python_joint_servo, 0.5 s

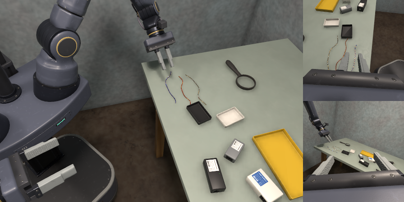R joints 6 26 -5 123 82 70 8, 414 -48 279, 22 97 -7, 92 -18 34, 110. L joints 81 20 6 113 56 51 30, 297 492 115, 69 -26 -68, -43 -90 -9, 24. Torso joints 532. Camera 741 -121 793, -42 49 -77, 75 66 1
right.servo_j([0.109, 0.461, -0.085, 2.151, 1.423, 1.221, 0.138])
right.gripper.move(0.110)
left.servo_j([1.408, 0.351, 0.097, 1.975, 0.974, 0.894, 0.527])
left.gripper.move(0.024)
torso.move(0.532)

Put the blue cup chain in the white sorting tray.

left.servo_j([1.125, 0.387, -0.018, 1.949, 0.651, 0.618, 0.930])
